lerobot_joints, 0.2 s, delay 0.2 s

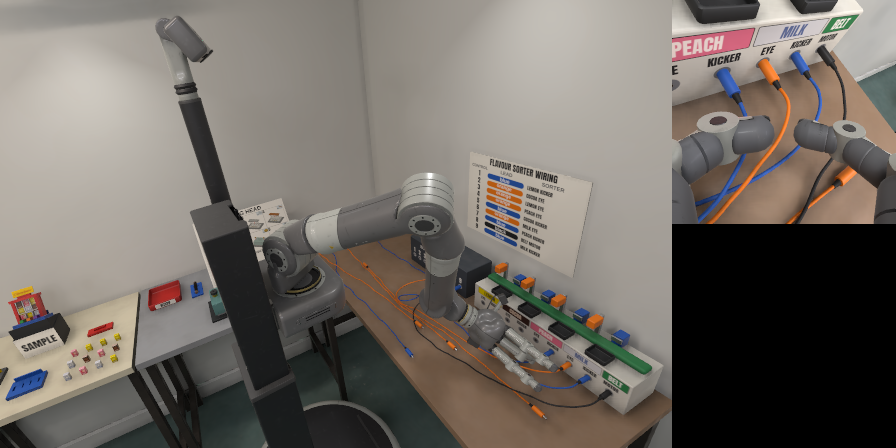R joints 59 61 27 125 40 -81 66, 536 -379 86, 55 -67 -49, -59 -73 34, 13, tips 0 -19 158, 30 124 157, 0 17 160, -30 124 157. Torso joints 844. Base. Camera -148 -779 882, 36 82 -45, 88 -46 -14
{"j1.pos": 58.6, "j2.pos": 61.4, "j3.pos": 27.0, "j4.pos": 125.2, "j5.pos": 40.3, "j6.pos": -81.4, "j7.pos": 65.7, "grip.pos": 9, "thumb_x.pos": 0.0, "thumb_y.pos": -19.2, "thumb_z.pos": 157.5, "index_x.pos": 30.3, "index_y.pos": 124.3, "index_z.pos": 157.4, "middle_x.pos": 0.0, "middle_y.pos": 17.2, "middle_z.pos": 159.8, "ring_x.pos": -30.3, "ring_y.pos": 124.1, "ring_z.pos": 157.4, "t1.pos": 843.7, "forward.pos": 0.0, "left.pos": 0.0, "turn_left.pos": 0.0}

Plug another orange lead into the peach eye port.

{"j1.pos": 56.3, "j2.pos": 61.1, "j3.pos": 30.6, "j4.pos": 123.2, "j5.pos": 61.2, "j6.pos": -86.2, "j7.pos": 71.5, "grip.pos": 9, "thumb_x.pos": 0.0, "thumb_y.pos": -19.8, "thumb_z.pos": 157.4, "index_x.pos": 30.3, "index_y.pos": 125.9, "index_z.pos": 156.4, "middle_x.pos": 0.0, "middle_y.pos": 17.1, "middle_z.pos": 159.6, "ring_x.pos": -30.3, "ring_y.pos": 124.4, "ring_z.pos": 157.2, "t1.pos": 843.7, "forward.pos": 0.1, "left.pos": 0.0, "turn_left.pos": 0.0}
